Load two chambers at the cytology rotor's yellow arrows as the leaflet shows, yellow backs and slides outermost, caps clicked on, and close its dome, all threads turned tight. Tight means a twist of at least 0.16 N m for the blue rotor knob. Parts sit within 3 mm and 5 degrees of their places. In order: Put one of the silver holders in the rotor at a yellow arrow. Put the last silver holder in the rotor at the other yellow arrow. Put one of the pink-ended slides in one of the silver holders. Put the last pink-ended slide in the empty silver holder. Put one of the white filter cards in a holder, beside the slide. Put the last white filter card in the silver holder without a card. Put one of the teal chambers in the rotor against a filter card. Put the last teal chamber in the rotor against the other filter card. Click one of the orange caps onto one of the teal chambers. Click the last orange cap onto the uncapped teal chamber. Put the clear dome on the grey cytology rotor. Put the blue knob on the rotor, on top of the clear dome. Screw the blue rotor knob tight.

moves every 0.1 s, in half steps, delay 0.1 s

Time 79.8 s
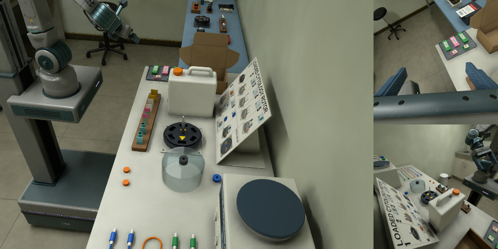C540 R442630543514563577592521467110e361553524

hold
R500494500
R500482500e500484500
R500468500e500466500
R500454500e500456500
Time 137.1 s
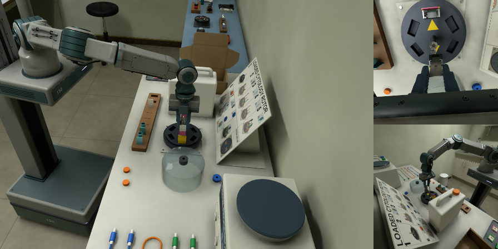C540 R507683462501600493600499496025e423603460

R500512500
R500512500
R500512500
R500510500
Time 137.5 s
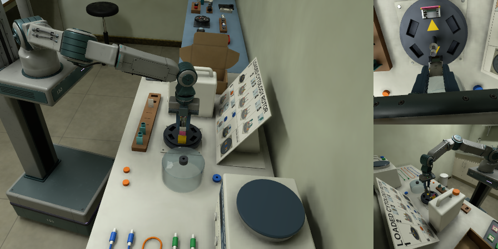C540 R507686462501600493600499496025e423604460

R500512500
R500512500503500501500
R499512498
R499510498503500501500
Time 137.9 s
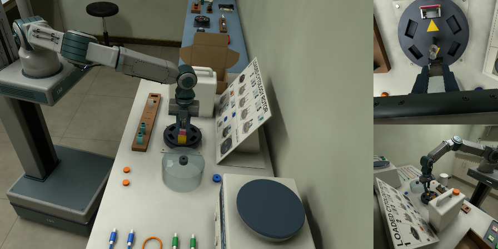C540 R507688462500600494600499496025e423606460

R499510498
R500512500502500499500
R500512500
R499512498503500501500
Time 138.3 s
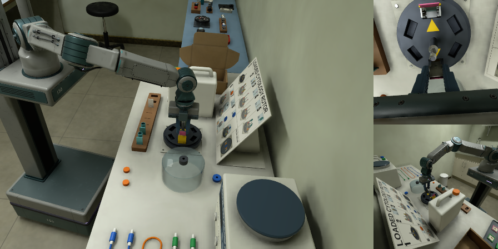C540 R507691462501600495600499496025e423608460

R499512498
R500510500
hold
R500500500
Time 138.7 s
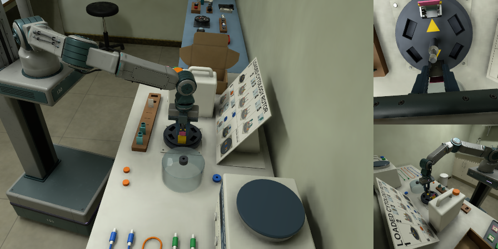C540 R507692461500600496600499496025e423609459

hold
hold
hold
hold
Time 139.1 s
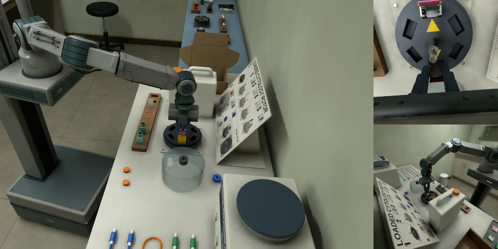C540 R507692461500600496600499496025e423609459

hold
R501500502500500500510
R501500502500500500509
hold
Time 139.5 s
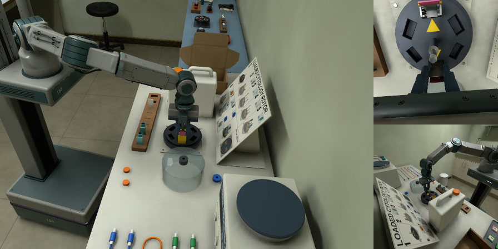C540 R507692461500600496600500496035e423609460

hold
hold
hold
R496476501
R489456505
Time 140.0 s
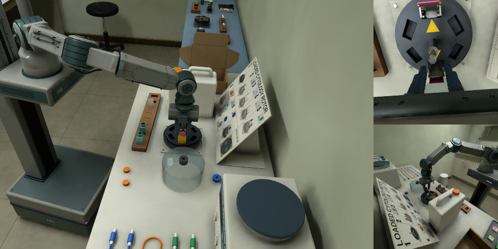C540 R507691462500600496600500496034e423608459

R458460521
R425482536502500499504
R398496546
R387500554503502501500
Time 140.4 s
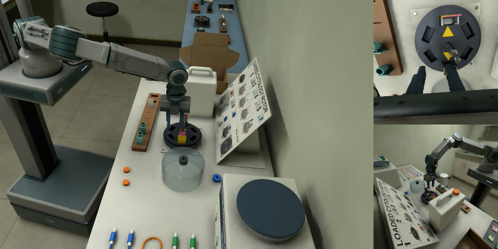C540 R494686468501600497600498496038e413597453

R385504562
R392504572e450454486
R417504592502502503500
R447504612
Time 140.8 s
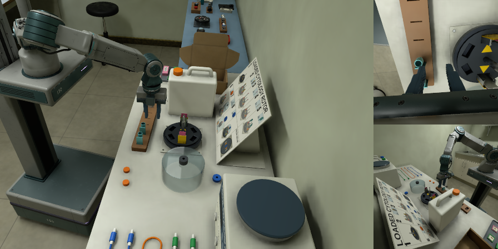C540 R472687483501600497600499495038e403587451

R476504626503502501500
R490504629503502501500
R498502626e560500551
R501506620501502502500e560508551
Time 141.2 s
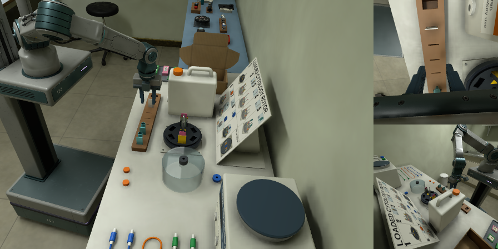C540 R470687510501600499600499494038e413584461

R501516588
R500524550
R501518519
hold
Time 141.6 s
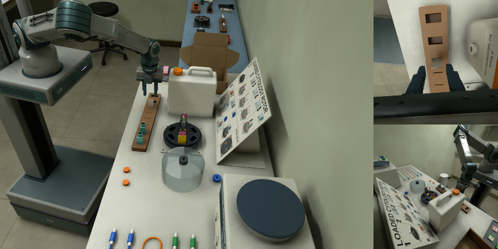C540 R470691523500600499600500493038e421586467

hold
R499500498
R500504500502500499500
R502514499504500499500
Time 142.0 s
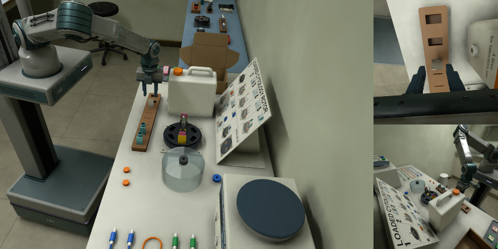C540 R470691523501600499600499493038e421586467

R504526499507502500500
R504530499
R500526500
R498516501
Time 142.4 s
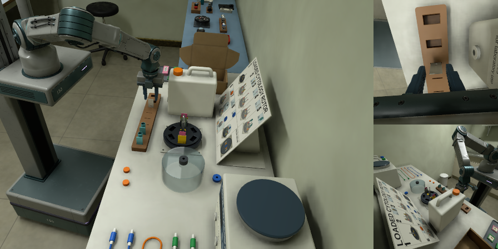C540 R470697523501600502600500492038e422591466

hold
hold
R500500500500500500497
hold
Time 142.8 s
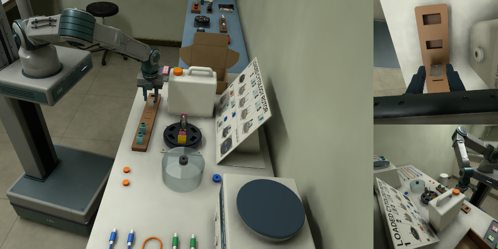C540 R470698523501600502600500492035e422591466

R500500500500500500497
hold
R500498500500500500497
hold
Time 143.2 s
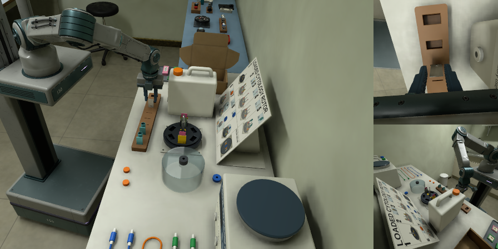C540 R470698523501600502600500492029e423591466

R500500500500500500497
hold
R500500500500500500497
hold
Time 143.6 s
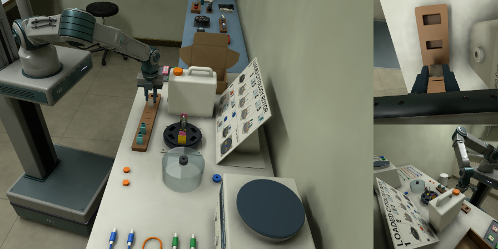C540 R470698523501600502600500492025e423591466

hold
hold
R500474500
R500444500500504500500
R501414497500530500500
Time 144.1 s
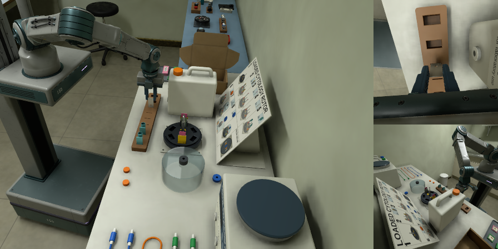C540 R470692523501600502600500491025e421587466

R501402494500558500500e461432507
R503410479498584501500e457432507
R504434459498598501500
R507464435498604501500
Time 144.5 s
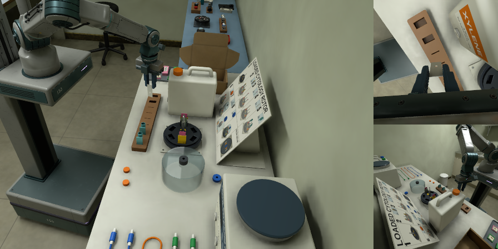C540 R471674518502600501580499440025e412573467

R509486420501604502500
R509498412501604502500
R510500414498604501500
R513500422498604501500
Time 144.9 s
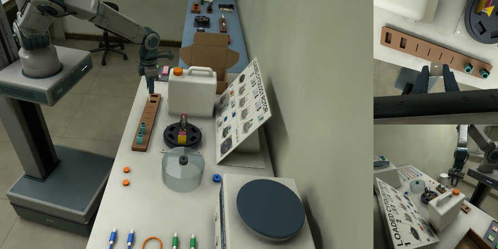C540 R472673501502600500517500401025e406567467

R520500429500604500500e495490503
R531500438501604502500e509500506
R547500452499606503500e526506517
R567500470498604501500
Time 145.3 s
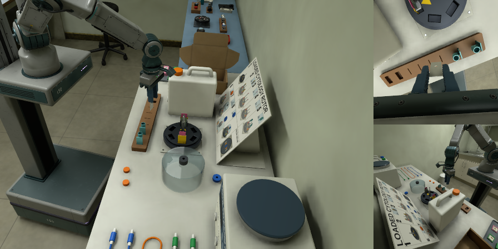C540 R479672488501600500444500417025e407566469

R583502481498604501500
R597502486500602500500
R604502486500598500500
R594508490500578500500
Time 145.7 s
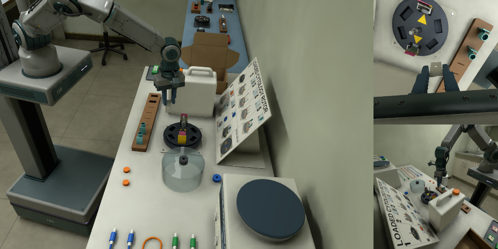C540 R498673484500600500403500477025e420574477

R577518492500556500500
R544532494499530498500
R516538499
R500526500
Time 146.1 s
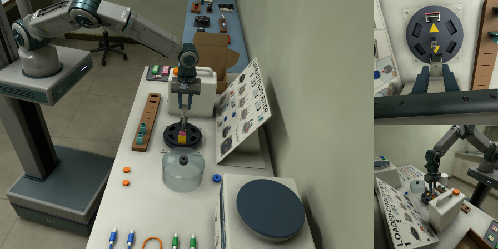C540 R509678483500600499400500504025e429583480

R500508500500500500500
hold
hold
R499502503504498499500
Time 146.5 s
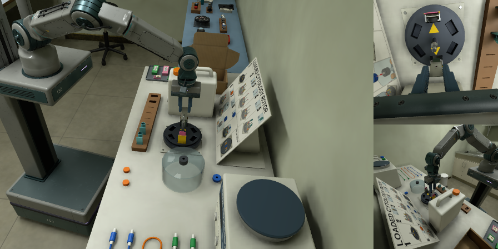C540 R509680483500600499400500504025e429584480

R499502503510498501500
R499504503
R499504503
hold
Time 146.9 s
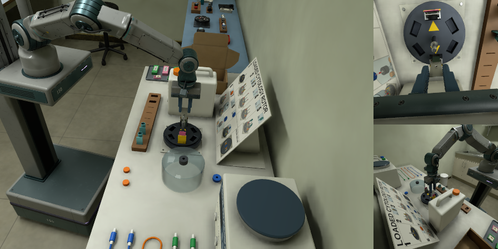C540 R509680484500600504400500503025e429585479

R500502500
hold
hold
R499502498
R499504498500502500500
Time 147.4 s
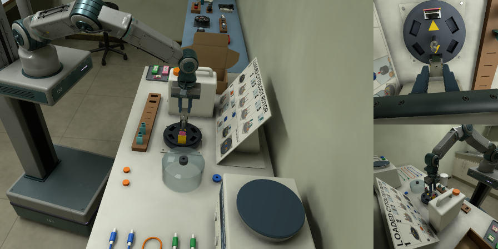C540 R509681484500600504400500503025e429585479

hold
hold
R500500500
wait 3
R501500502
R501504502
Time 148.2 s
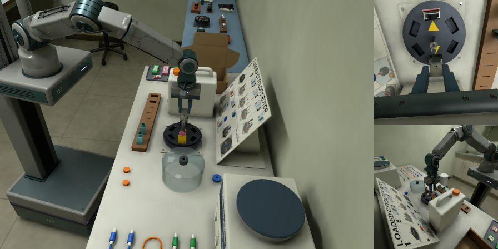C540 R509681483500600504400500504025e429586479

R500506500
R500510500
R500512500
R500512500
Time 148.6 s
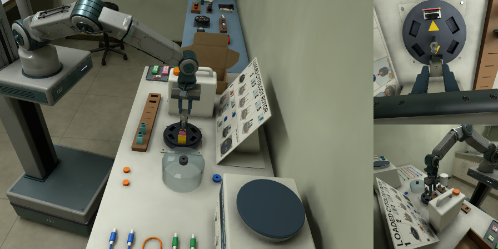C540 R509683484500600504400500504025e430587479

R500510500
R498510501499500498500
R498512501
R500512500
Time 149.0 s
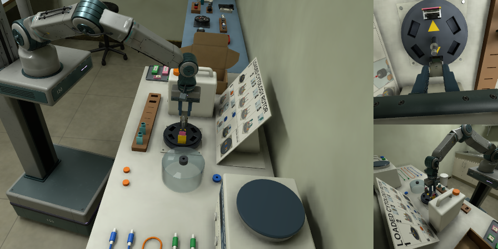C540 R509685484501600503400500504025e430587479

R500512500
R500510500
R500510500
R500512500498500501500
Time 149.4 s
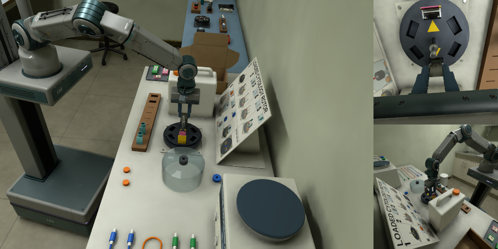C540 R509688484501600503400501504025e431589478

R500512500
R501512502497500499500
R500512500
R498512501497500499500
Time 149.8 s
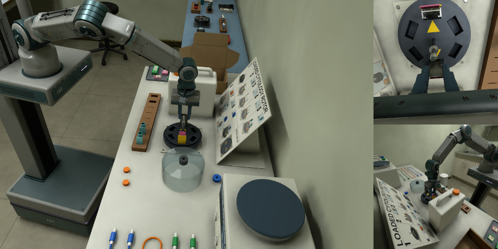C540 R509690484501600502400501504025e432590479

R500512500
R501512502
R500508500498500501500
R500500500500500500500
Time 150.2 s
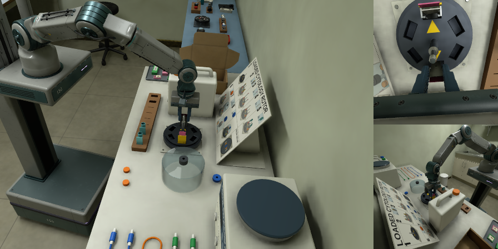C540 R509692484501600501400501504025e432591480

hold
hold
hold
hold
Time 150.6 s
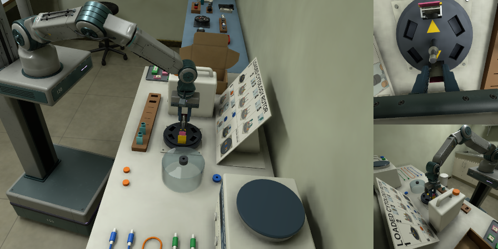C540 R509692484501600501400501504025e432591480

hold
R500500500500500500509
hold
hold
hold
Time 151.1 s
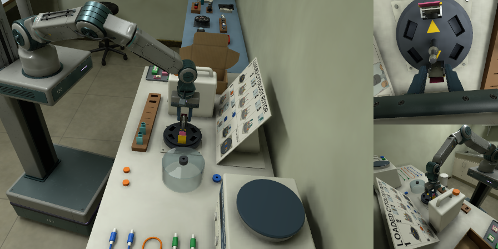C540 R509692484501600501400501504034e432591480

R494474499500498500500
R489450498500490500500
R471446496500456500500
R452464493500420500500
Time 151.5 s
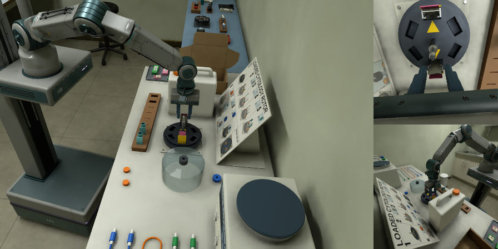C540 R507686484501600501400501497034e429585478

R446478491500400500500
R450484493500398500500
R455488494500398500500
R457492493500398500500
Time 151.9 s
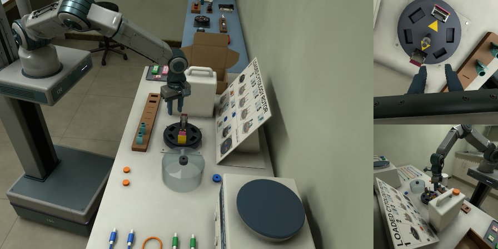C540 R496681482500600500426500433034e420580470

R457496493500398500500
R458498494501398502500
R461500495501398502500
R460502493502398499500
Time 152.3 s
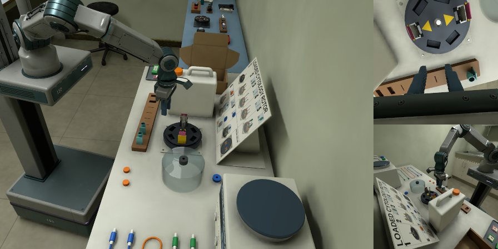C540 R488680481499600500490500400034e413580462

R460504493502398499500
R460508493500398500500
R460512493500398500500
R457516493500398500500
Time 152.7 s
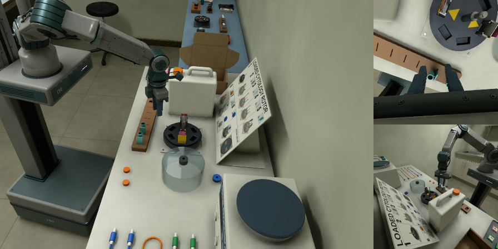C540 R479682479499600499560500420034e406582455

R452522493502398499500
R452530493502402499500e464528461
R461538495500426500500
R473540496500454500500
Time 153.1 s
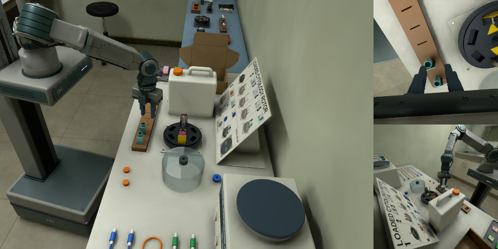C540 R470687478500600499598500479034e399586448

R487528499500480500500
R494510499
hold
hold
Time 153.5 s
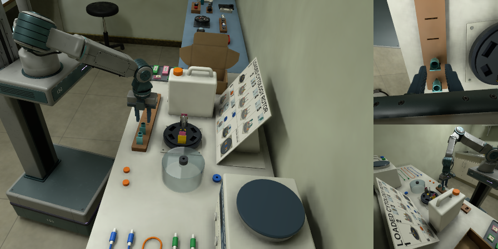C540 R467692478500600499600500493034e398588447

R499518503497500502500
R498534504494500502500
R498540504
R498532501
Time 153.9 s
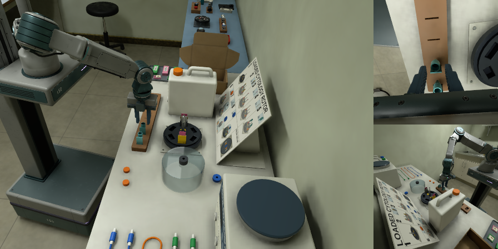C540 R467696478499600496600500493034e402590448

R499520498
hold
hold
R498498501500500500480
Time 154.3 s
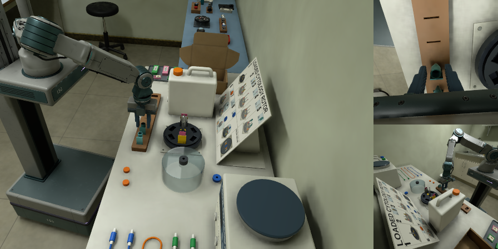C540 R467700478500600496600500493034e402592448

hold
R500500500
hold
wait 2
R502474499
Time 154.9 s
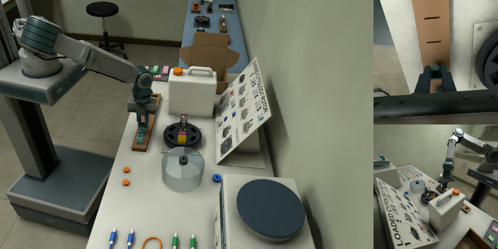C540 R466700478499600496600500493018e402592448

R509450496
R537442490e499486506
R569452481502498499500
R590460473
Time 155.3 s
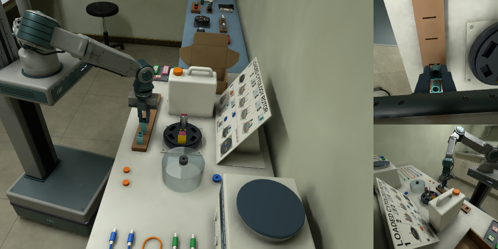C540 R471690477500600496600500493018e403589449

R597460472502496499500
R599460472502496499500
R601460471502496499500
R597464472502496499500
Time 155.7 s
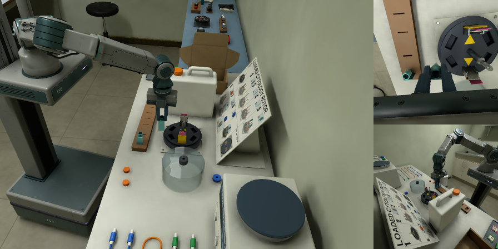C540 R492682471500600499600500495018e413595454

R586470474
R560496482502498499500
R531520492
R509522496499500498500
